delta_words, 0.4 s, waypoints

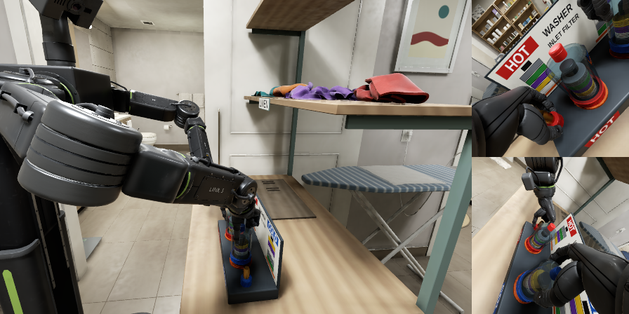R 23 371 538, 0 100 -3, 31 3 95, 49, tips 14 10 105, 21 71 105, 5 72 105, -8 34 51, -17 33 46. L -7 436 735, -1 100 0, -100 -1 -5, 19, tips 14 -24 104, 20 -56 105, 6 -56 105, -8 -34 51, -18 -33 46. Base. Camera 493, 1 27 96, 100 -2 0

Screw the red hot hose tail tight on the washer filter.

R right 0 tipaway 1 cw 45 tipright 1 close 15t500522496i498485498m499484497r500500497l500500497 L right 1 cw 44 close 15t501479493i498510496m500511496r500499498l500500498 B500500500
